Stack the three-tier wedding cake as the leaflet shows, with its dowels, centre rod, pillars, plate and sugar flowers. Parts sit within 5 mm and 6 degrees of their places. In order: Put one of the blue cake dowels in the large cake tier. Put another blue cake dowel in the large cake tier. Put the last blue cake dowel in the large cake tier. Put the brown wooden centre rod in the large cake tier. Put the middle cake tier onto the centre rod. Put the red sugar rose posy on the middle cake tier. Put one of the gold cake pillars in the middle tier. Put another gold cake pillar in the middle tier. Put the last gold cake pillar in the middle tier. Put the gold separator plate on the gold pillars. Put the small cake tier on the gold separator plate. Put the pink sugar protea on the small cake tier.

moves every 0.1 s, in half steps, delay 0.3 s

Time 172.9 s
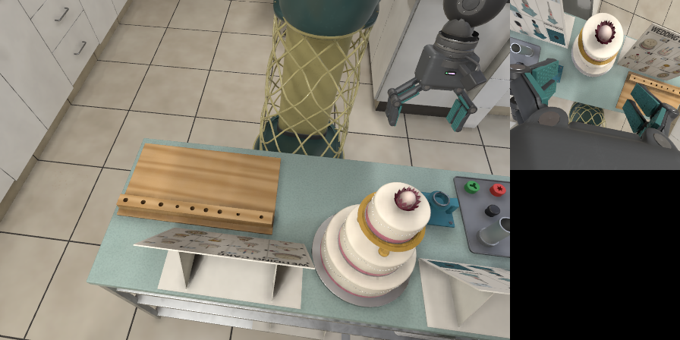C558 R585628355496596471401500511112e528500447

hold
hold
hold
hold
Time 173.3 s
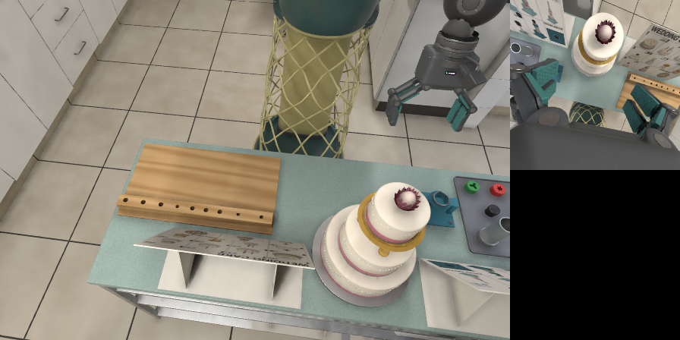C558 R585628356496596471401500511112e528500447

hold
hold
hold
hold
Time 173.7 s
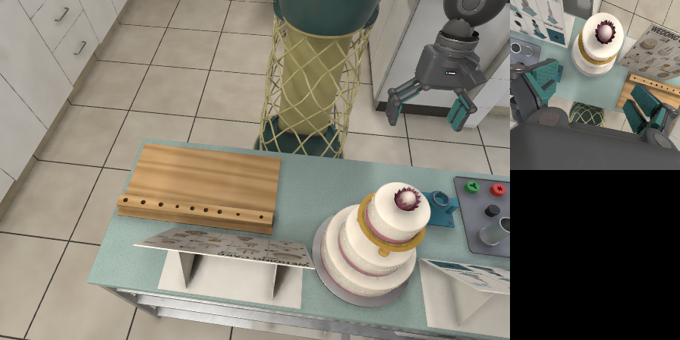C558 R585628356496596471401500511112e528500447

done
